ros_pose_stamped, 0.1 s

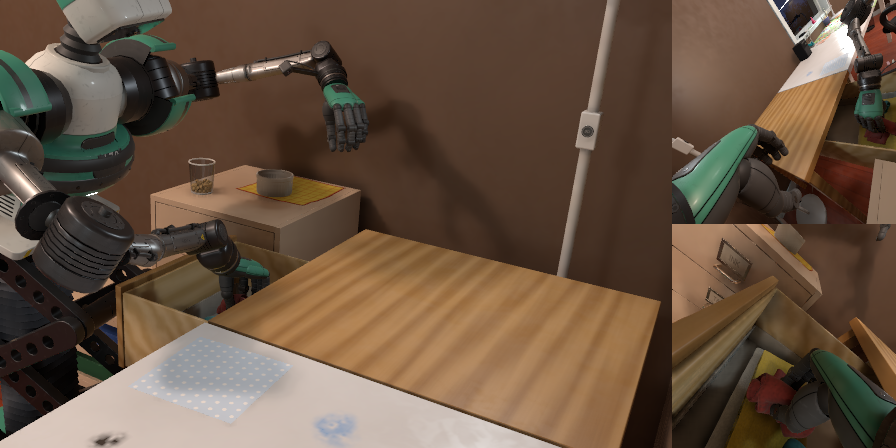R 354 124 62, 3 9 -100, 22 97 10, 10, tips 15 27 125, 20 53 126, 3 52 127, -12 47 122, -28 49 109. L 439 400 343, 15 -18 -97, -61 76 -24, 50, tips 15 -15 124, 21 -79 125, 4 -80 125, -13 -80 122, -27 -82 109. Base. Camera 892 -984 670, -29 90 -33, 94 33 7
right_pose: {position: {x: 0.3541, y: 0.1243, z: 0.0622}, orientation: {x: 0.109, y: 0.993, z: 0.047, w: 0.008}}
right_gripper: {position: 0.0104}
right_thumb: {thumb_x: 0.0148, thumb_y: 0.0271, thumb_z: 0.1250}
right_index: {index_x: 0.0202, index_y: 0.0530, index_z: 0.1262}
right_middle: {middle_x: 0.0027, middle_y: 0.0520, middle_z: 0.1265}
right_ring: {ring_x: -0.0123, ring_y: 0.0473, ring_z: 0.1220}
right_little: {little_x: -0.0280, little_y: 0.0486, little_z: 0.1095}
left_pose: {position: {x: 0.4387, y: 0.3996, z: 0.3427}, orientation: {x: -0.329, y: 0.937, z: -0.112, w: 0.042}}
left_gripper: {position: 0.0498}
left_thumb: {thumb_x: 0.0150, thumb_y: -0.0146, thumb_z: 0.1243}
left_index: {index_x: 0.0207, index_y: -0.0789, index_z: 0.1254}
left_middle: {middle_x: 0.0041, middle_y: -0.0799, middle_z: 0.1252}
left_ring: {ring_x: -0.0125, ring_y: -0.0798, ring_z: 0.1219}
left_little: {little_x: -0.0275, little_y: -0.0820, little_z: 0.1089}
base: {forward: 0.0000, left: 0.0000, turn_left: 0.000}

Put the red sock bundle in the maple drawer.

right_pose: {position: {x: 0.3545, y: 0.1247, z: 0.0618}, orientation: {x: 0.109, y: 0.994, z: -0.009, w: -0.001}}
right_gripper: {position: 0.0005}
right_thumb: {thumb_x: 0.0166, thumb_y: 0.0470, thumb_z: 0.1198}
right_index: {index_x: 0.0196, index_y: 0.0406, index_z: 0.1213}
right_middle: {middle_x: 0.0042, middle_y: 0.0454, middle_z: 0.1231}
right_ring: {ring_x: -0.0123, ring_y: 0.0477, ring_z: 0.1219}
right_little: {little_x: -0.0280, little_y: 0.0485, little_z: 0.1095}
left_pose: {position: {x: 0.4388, y: 0.4001, z: 0.3423}, orientation: {x: -0.329, y: 0.937, z: -0.112, w: 0.042}}
left_gripper: {position: 0.0499}
left_thumb: {thumb_x: 0.0152, thumb_y: -0.0142, thumb_z: 0.1242}
left_index: {index_x: 0.0207, index_y: -0.0791, index_z: 0.1254}
left_middle: {middle_x: 0.0041, middle_y: -0.0805, middle_z: 0.1252}
left_ring: {ring_x: -0.0126, ring_y: -0.0801, ring_z: 0.1219}
left_little: {little_x: -0.0273, little_y: -0.0825, little_z: 0.1091}
base: {forward: -0.0001, left: 0.0000, turn_left: 0.000}
